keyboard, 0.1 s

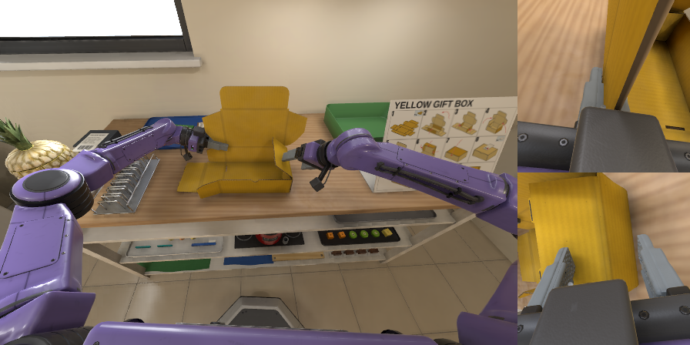R 121 397 409, -45 70 55, 86 51 4, 71. L -128 418 516, 95 30 0, 0 -1 -100, 6. Base. Head 2 48. Camera 500, 0 74 67, 100 0 0

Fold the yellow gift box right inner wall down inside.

R> a7 f9 w4 l3 x9 L> i1 x6
